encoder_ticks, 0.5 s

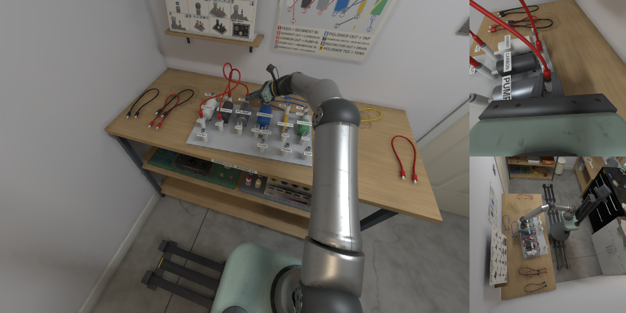R joints -7 60 13 55 53 57 -99, 731 343 891, 8 84 -54, 99 -10 -1, 14. Torso joints 421. Base. Camera 2 173 1423, 56 19 -80, 32 -95 0
1964,2736,2193,2672,2652,2701,920,14,421,0,0,2048

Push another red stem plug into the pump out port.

1975,2723,2195,2687,2652,2706,916,41,421,0,0,2048
